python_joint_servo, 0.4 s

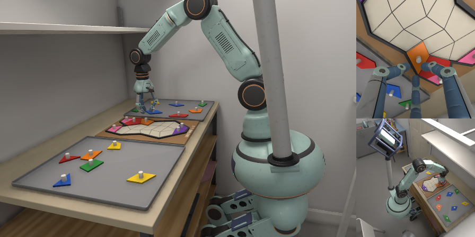R joints 12 18 99 2 53 -28, 462 -99 74, -1 -1 -100, 96 27 -2, 27, tips 0 -22 146, 19 11 146, -18 11 146. Torso joints 154. Base. Camera -13 917 404, 28 -90 -33, -96 -28 -4
arm.servo_j([0.203, 0.318, 1.722, 0.031, 0.920, -0.494])
arm.gripper.move(0.027)
arm.move_thumb(0.000, -0.022, 0.146)
arm.move_index(0.019, 0.011, 0.146)
arm.move_middle(-0.018, 0.011, 0.146)
torso.move(0.154)
base.move(0.000, 0.000, 0.000)

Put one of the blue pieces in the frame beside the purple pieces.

arm.servo_j([0.351, 0.402, 1.583, 0.072, 0.971, -0.662])
arm.move_middle(-0.019, 0.012, 0.146)
